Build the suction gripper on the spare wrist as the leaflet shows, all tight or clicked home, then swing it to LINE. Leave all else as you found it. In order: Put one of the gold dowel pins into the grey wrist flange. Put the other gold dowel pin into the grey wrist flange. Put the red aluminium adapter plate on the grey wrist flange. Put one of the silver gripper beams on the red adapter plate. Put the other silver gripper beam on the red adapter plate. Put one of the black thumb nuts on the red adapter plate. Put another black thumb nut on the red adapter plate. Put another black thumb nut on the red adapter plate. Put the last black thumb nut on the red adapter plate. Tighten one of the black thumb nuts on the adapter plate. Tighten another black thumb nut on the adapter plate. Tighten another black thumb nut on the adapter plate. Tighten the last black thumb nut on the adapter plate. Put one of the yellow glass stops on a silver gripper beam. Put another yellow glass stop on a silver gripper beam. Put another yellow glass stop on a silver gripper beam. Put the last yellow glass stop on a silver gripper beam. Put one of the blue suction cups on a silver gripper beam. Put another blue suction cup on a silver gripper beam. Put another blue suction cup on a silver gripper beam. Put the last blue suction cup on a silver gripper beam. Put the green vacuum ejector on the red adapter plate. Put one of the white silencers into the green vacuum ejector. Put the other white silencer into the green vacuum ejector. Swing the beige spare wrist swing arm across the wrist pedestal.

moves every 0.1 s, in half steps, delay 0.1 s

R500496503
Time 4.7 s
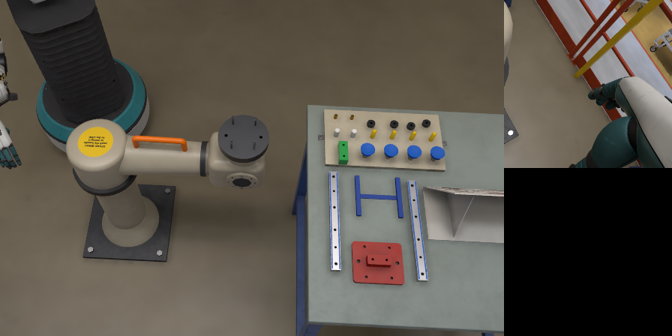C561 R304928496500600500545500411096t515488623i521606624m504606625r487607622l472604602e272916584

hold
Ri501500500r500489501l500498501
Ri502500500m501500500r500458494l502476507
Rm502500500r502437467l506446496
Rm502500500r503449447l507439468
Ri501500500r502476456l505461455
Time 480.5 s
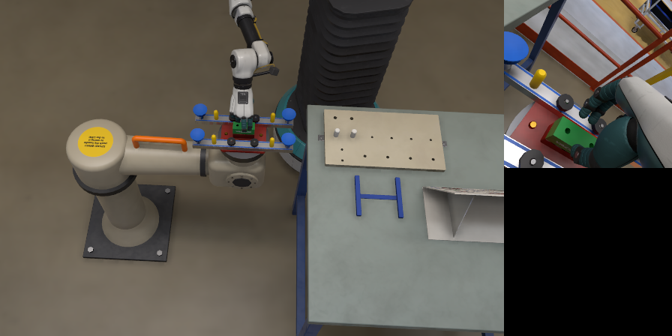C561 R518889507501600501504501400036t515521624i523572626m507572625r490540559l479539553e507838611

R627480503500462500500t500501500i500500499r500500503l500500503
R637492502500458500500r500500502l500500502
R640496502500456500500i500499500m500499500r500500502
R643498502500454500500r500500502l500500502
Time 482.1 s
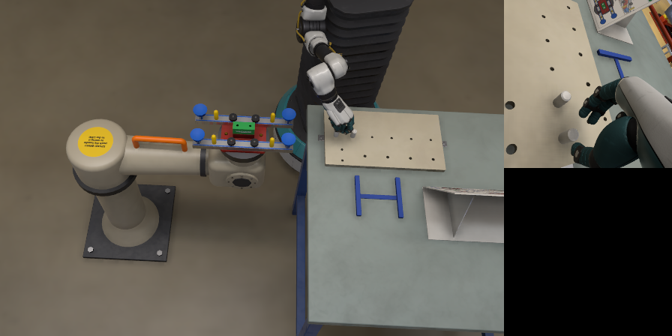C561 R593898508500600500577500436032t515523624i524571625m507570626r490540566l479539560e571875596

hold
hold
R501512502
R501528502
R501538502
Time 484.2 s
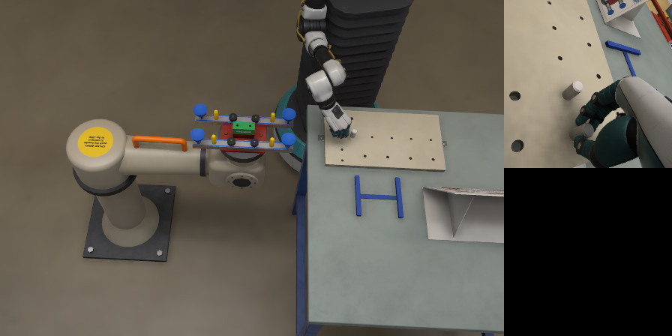C561 R593907508500600500577500436010t515532624i524557625m506557625r490540562l479540557e572876599

Rr500500497l500500498
Rm500495498r500500497l500500498
Ri499494498l500501498
Rr500501497l500501498
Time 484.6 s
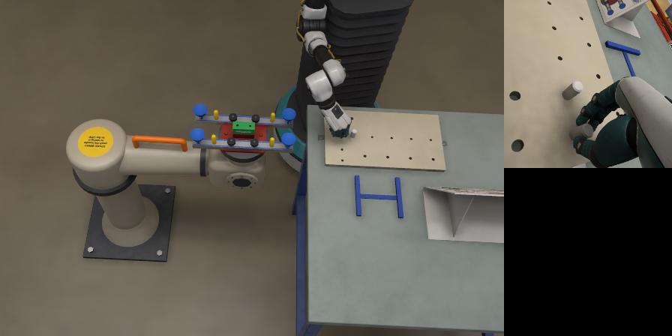C561 R593907508500600500577500436011t516532624i523558626m506557625r490540559l479540554e571876599

R501488502
R501466502t500510497l500501498
R491452492r499501499
R475450477500498500500
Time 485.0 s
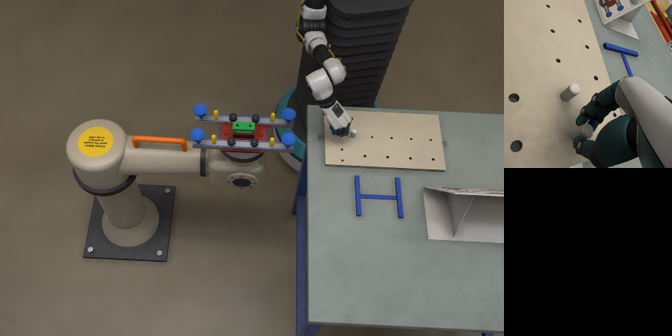C561 R592903508500600500577500436010t515532624i524557625m506557625r490541557l478541552e571876597

R452460454500494500500
R432468435500492500500r500501499
R416474422500490500500
R408476413500490500500t500511497i499494498r500501499
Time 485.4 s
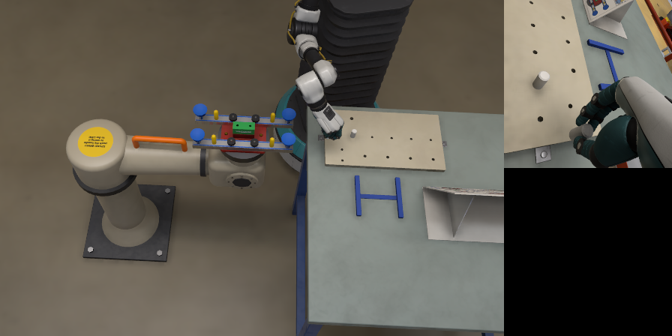C561 R580896496499600500580500440010t515532624i524557625m506557625r490542556l478542551e560868585

R401474414500488500500t500513496i499493497m500494497
R396472424499488498500t501514496m500493497
R389472443497488500500
R378470466498486501500
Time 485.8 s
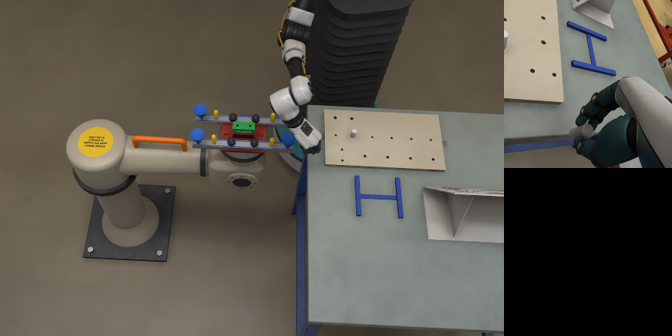C561 R559892480500600500585500447010t515532624i524557625m507557625r490543556l478542551e551851568

R373470497498486501500
R373470528498486501500
R379474556498486501500
R389474576500488500500
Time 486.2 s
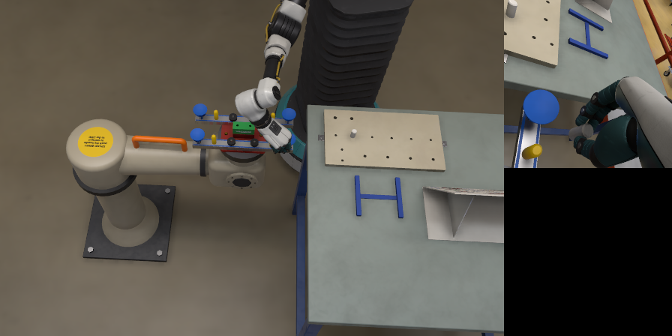C561 R533887483500600499590500456010t515532624i524557625m507557625r490543556l478542551e539840565

R396476588500488500500
R406478590500488500500
R414484584500490500500
R423496576500492500500
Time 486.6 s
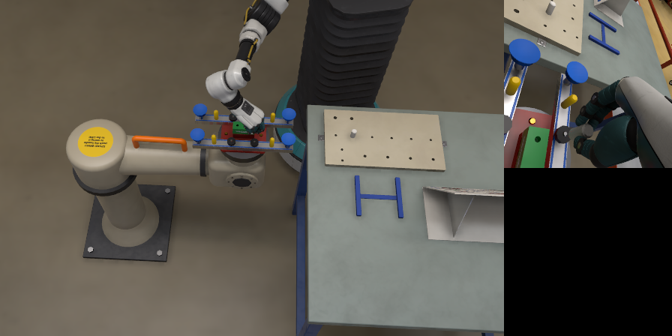C561 R513884500500600499593500463010t515532624i524557625m507557625r490543556l478542551e522838578

R442504559503494500500
R471510533
R495510510500498500500
R504506502
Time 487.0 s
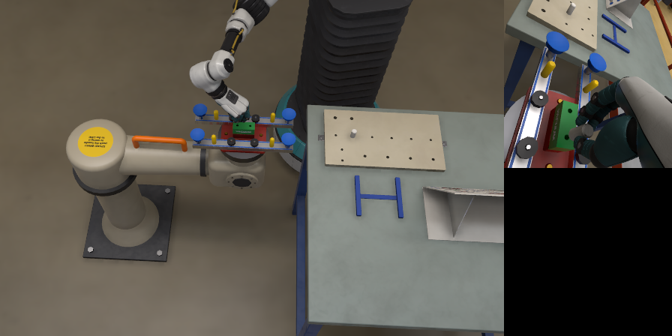C561 R505886507500600500594500466010t515532624i524557625m507557625r490543556l478542551e517836583

R504500502500500500500
hold
hold
hold
hold
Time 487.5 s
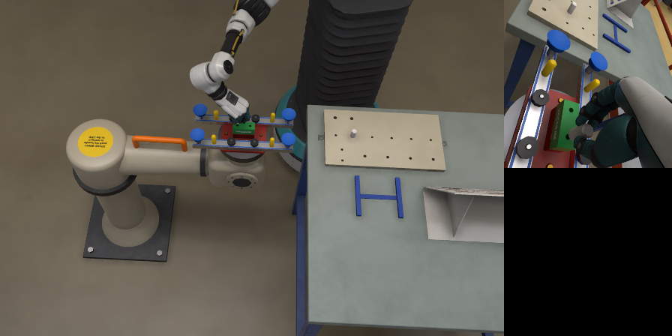C561 R505886507500600500594500466010t515532624i524557625m507557625r490543556l478542551e517836583

hold
R504494505
hold
hold
R503496503
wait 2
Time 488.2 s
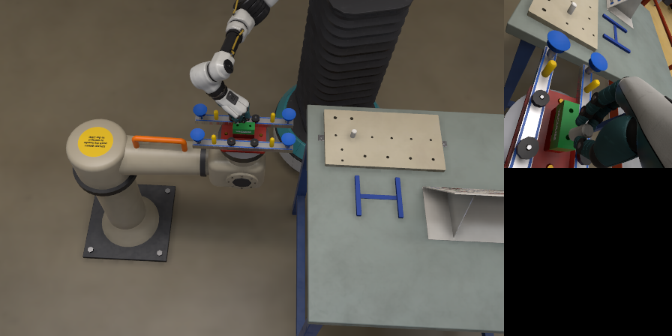C561 R505886507500600500594500466010t515532624i524557625m507557625r490543556l478542551e517836583

R505502503498500504500
R505508503497500505500
R504512505497500505500
R503512503
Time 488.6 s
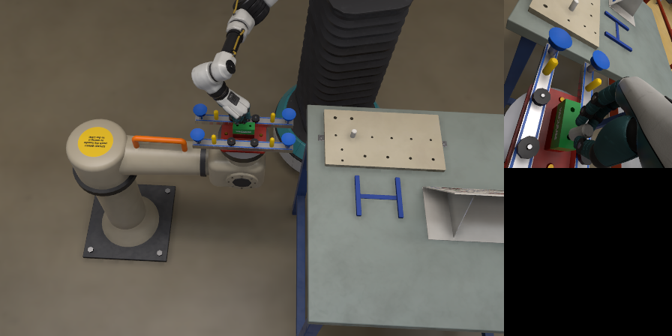C561 R506888507497600498594502466010t515532624i524557625m507557625r490543556l478542551e517837585

R503508503
hold
Rt502514495
hold
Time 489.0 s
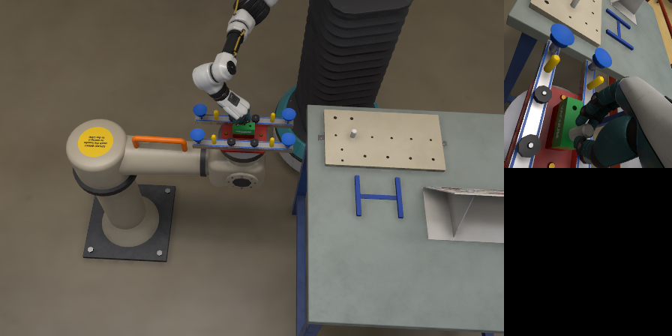C561 R506889507497600498594502466010t515532624i524557625m507557625r490543556l478542551e517838585

hold
R503494503
R503488503
R503486503t501512497i498494498m499494497
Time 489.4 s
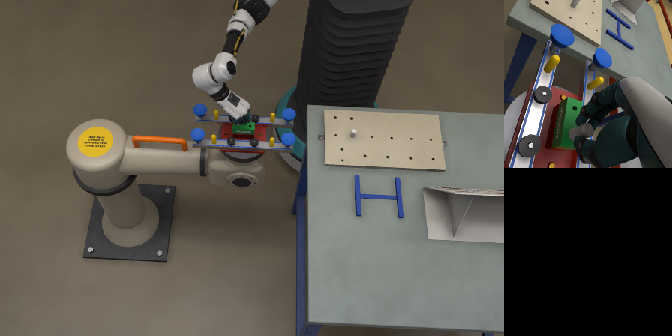C561 R506888507497600498594502466010t516532624i524557625m507557625r490543556l478542551e517837585

R503490503t501509498i498495499m499495498
hold
hold
hold
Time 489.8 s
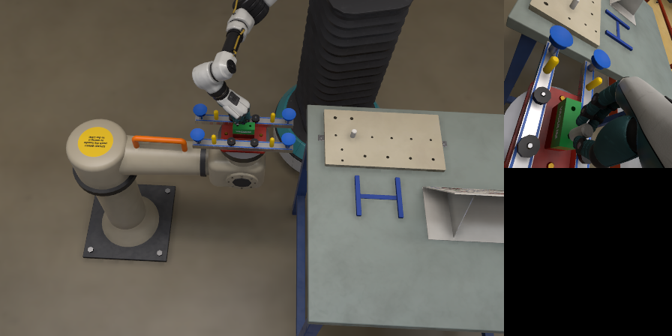C561 R506888507497600498594502466010t516532624i523558626m506557625r490543556l478542551e517837585

R501498502503500500500
R502500499506498498500
R504506499505498496500
R503508500
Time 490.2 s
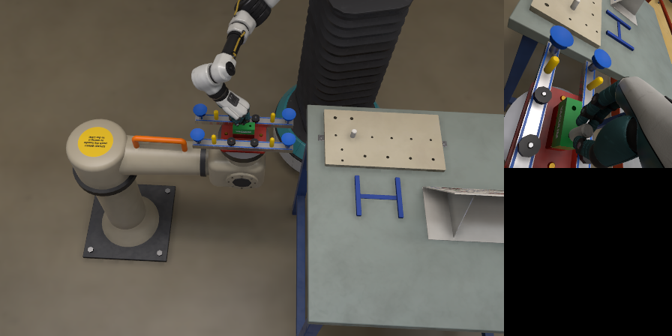C561 R506889507499600501594502467010t516532624i523558626m506557625r490543556l478542551e519837582

hold
hold
hold
R503502503
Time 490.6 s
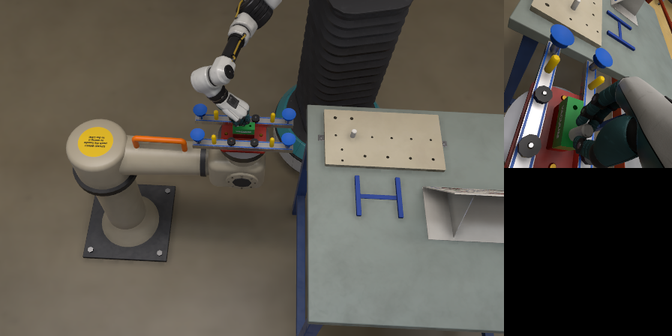C561 R506890507499600501594501467010t516532624i523558626m506557625r490543556l478542551e520837581

R503510503t500510497
R504514502
R503514503
R503510503t499510497i499494498
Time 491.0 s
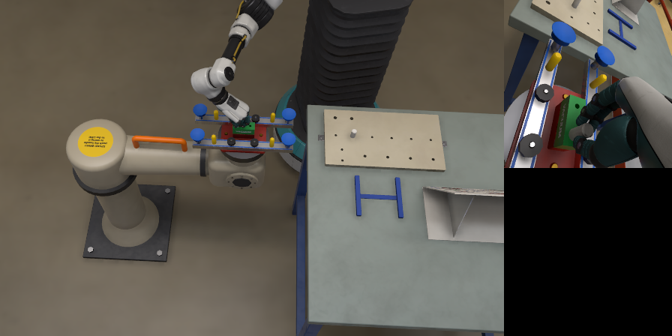C561 R506892507499600500594501467010t516532624i523558626m506557625r490543556l478542551e520838580

Rt499512496
Rt499513496i499493497m500494497
Rt500514496
hold
R503502503
R503494503
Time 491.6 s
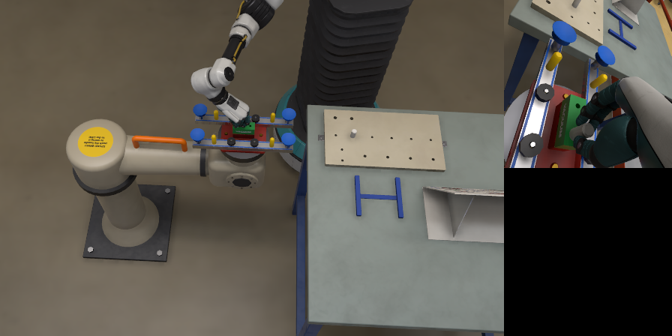C561 R506892507499600500594501467010t516532624i524557625m506557625r490543556l478542551e521838580

R503490503
hold
Rt498509497i499494498m500496498
Rt498510497m500495498
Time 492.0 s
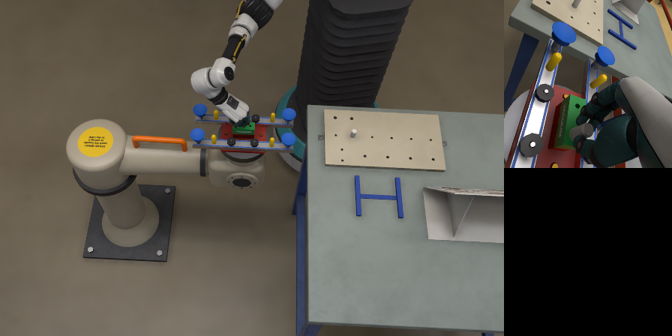C561 R505891507499600501594501467010t516533624i524558625m506557625r490543556l478542551e520838581

Rt499512496i499493497m500494497
Rt499510497i499494498m500495498
R504494502t500503499i499498499m500498499
R503496503t500499500i500501500m500501500
Rt500497500i500503500m500503500
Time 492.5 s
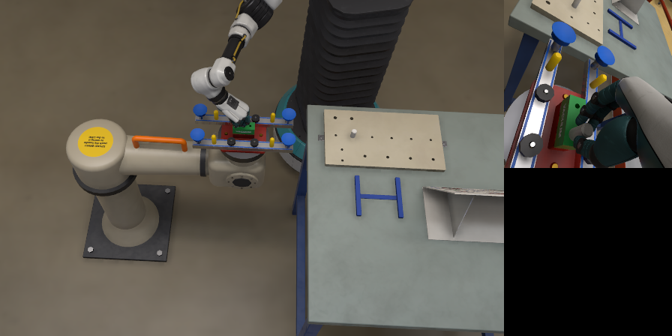C561 R505891507499600501594501467012t516531624i524559625m507558625r490543556l478542551e520838581

R503492503t500495500i500505500m500505500
R503476503t499493500i500509500m500510500r500500503l500499502
R507460502t499496500i500507500m500508500r500499504l500498505
R527460503t499499500m500505500r500498507l500499504
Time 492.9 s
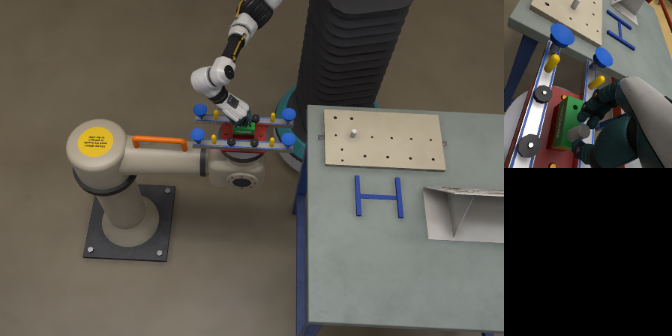C561 R506888506499600501594501467027t515525624i524567625m507567625r490542558l478540553e519837581

R555470505500496500500r500499504
R585486506500494500500r500501503l501499503
R602496504500492500500r500500502
R620504504502492499500r500500502l501499503
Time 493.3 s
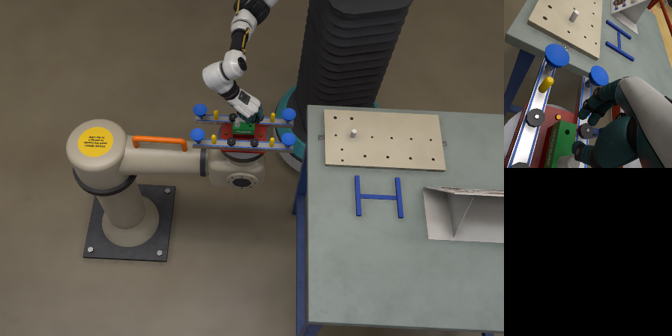C561 R520885507498600501595502470027t515526624i524568625m507568625r490542563l479539557e518841587

R626508501500492497500t500499500i499501500m500501500
R630510503500490497500r500499501
R629510504499490498500r500499501l500500501
R630508503500490500500
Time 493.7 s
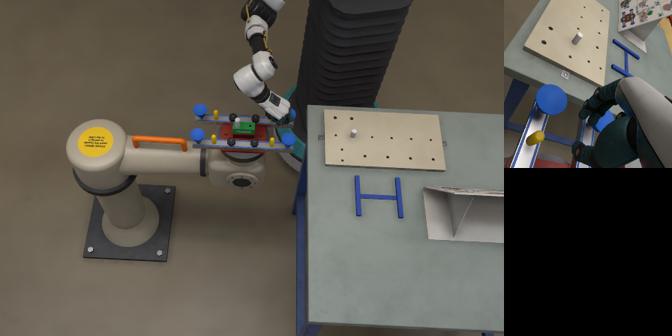C561 R545887507499600501597501476029t515525624i523569625m507569625r490541565l479539559e526851587

R630508503500492500500m500501500r500500501
R630508503500490500500r500500501
R630510503499490498500t500499500i500501500
R629508502499490498500
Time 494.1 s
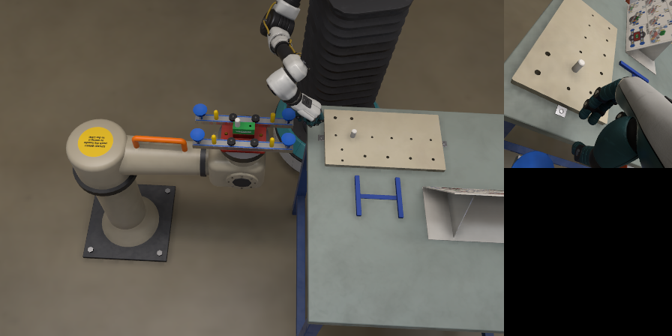C561 R571890507499600500598501483029t515525624i523569625m507570625r490540566l479539560e545862584

R627508503500492500500
R625510503500492500500
R619514502500492500500t500499500m500501500
R606522503500492500500
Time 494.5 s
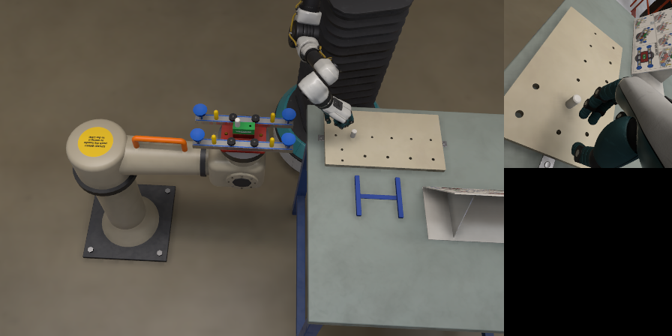C561 R595892508500600501599501488031t515524624i523570625m507570625r490540566l479539560e569868582

R590528503499492498500
R558524502
R527516503
R505508503498500501500
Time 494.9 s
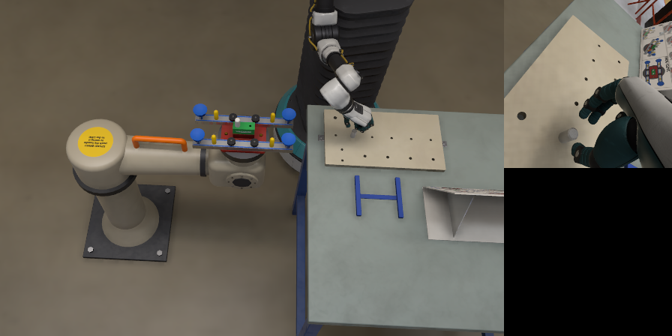C561 R608897508500600500600500492032t514523624i523570625m507571625r490540566l479539560e581868582

hold
hold
hold
R503512500
R503528500
